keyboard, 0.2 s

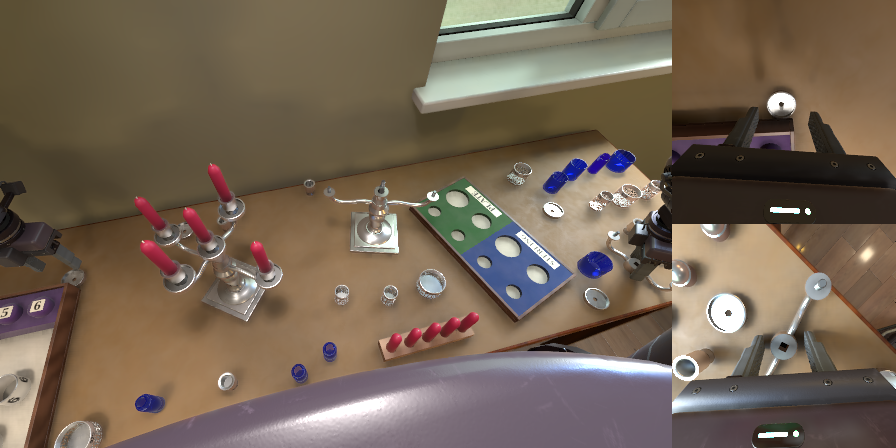R 682 643 318, 23 97 -13, -49 -1 -87, 50. L -583 592 294, 0 100 0, 100 0 9, 63. Base. Camera 1440, 0 83 55, 100 0 0

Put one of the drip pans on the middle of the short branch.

R> a1 x8
